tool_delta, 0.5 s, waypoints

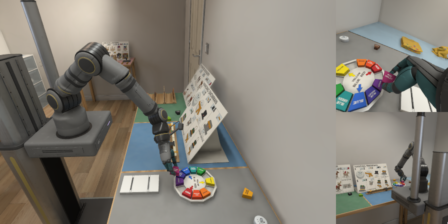R 15 525 511, 38 92 -7, -19 1 -98, 16, tips 13 18 104, 12 56 105, 5 37 53. Base. Camera 1386, -1 47 88, 100 2 0

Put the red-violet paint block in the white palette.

R516525528465509572485t501514497i502487496m500500501 B500500500
